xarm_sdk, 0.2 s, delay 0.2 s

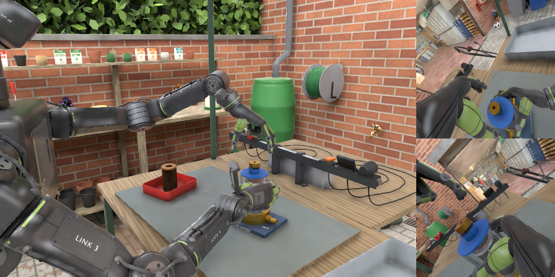R 653 104 135, 21 96 -20, 98 -21 0, 96, tips 15 -14 123, 21 105 124, 4 106 125, -13 106 122, -28 105 102. L 646 104 254, -2 -5 -100, -92 40 0, 93, tips 15 7 124, 25 -101 125, 6 -101 126, -10 -41 61, -22 -40 55. Base. Camera 255 -746 540, 28 92 -26, 96 -29 -3
right.set_servo_cartesian([652.9, 103.9, 135.4, 179.0, -78.2, 78.9])
right.set_gripper_position(850)
right.move_thumb(15.5, -13.7, 122.5)
right.move_index(20.9, 105.2, 124.4)
right.move_middle(3.9, 106.2, 125.4)
right.move_ring(-12.8, 106.4, 121.8)
right.move_little(-28.1, 105.0, 101.7)
left.set_servo_cartesian([645.6, 103.6, 254.4, -179.9, -2.9, -113.6])
left.set_gripper_position(821)
left.move_thumb(15.4, 6.7, 123.9)
left.move_index(24.7, -101.0, 125.1)
left.move_middle(6.3, -101.1, 125.5)
left.move_ring(-10.4, -41.0, 61.3)
left.move_little(-21.9, -40.1, 55.1)
base.move(0.0, 0.0, 0.0)

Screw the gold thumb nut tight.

right.set_servo_cartesian([642.8, 61.9, 165.0, 179.0, -78.1, 78.9])
right.move_thumb(14.6, -12.7, 122.7)
right.move_index(20.8, 106.1, 124.3)
right.move_middle(3.9, 106.6, 125.3)
right.move_ring(-12.7, 106.4, 121.7)
right.move_little(-27.8, 104.6, 102.0)
left.set_servo_cartesian([576.8, 118.4, 292.5, -180.5, -9.5, -102.2])
left.set_gripper_position(850)
left.move_thumb(15.5, 13.2, 123.0)
left.move_index(23.9, -106.4, 123.9)
left.move_middle(6.4, -107.0, 125.4)
left.move_ring(-10.3, -41.2, 65.3)
left.move_little(-21.0, -38.8, 58.4)
base.move(0.0, -0.1, 0.0)
